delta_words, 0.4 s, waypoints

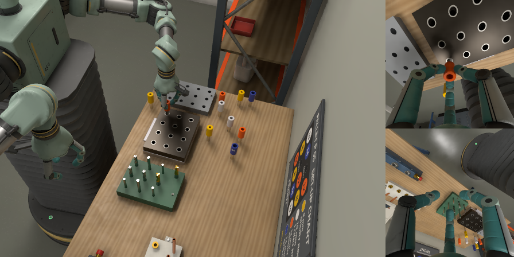R -307 761 467, 0 100 0, 17 0 99, 45, tips 0 -31 146, 26 15 146, -26 15 146. L -53 931 862, 0 100 0, -17 0 -99, 19, tips 0 18 146, 15 -9 147, -15 -9 147. Base. Camera 1041, 4 78 62, 100 -5 0

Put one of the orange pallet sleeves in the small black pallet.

R right 0 tipaway 0 open 1t500500500i500500500m500500500 L down 11 tipaway 0 close 15t500489495i486507493m514508492
